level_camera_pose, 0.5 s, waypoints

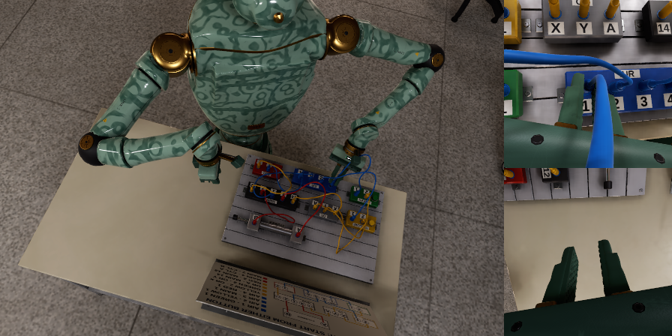R -15 1020 445, 17 99 -2, -8 -1 -100, 23. L 392 1185 513, -30 79 -53, -87 0 49, 10. Base. Camera 2083, 8 90 42, 100 -9 0
R496755361517599498492499400023 L598796378470579447413500549010 B500500500

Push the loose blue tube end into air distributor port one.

L598799378470579447413500549000
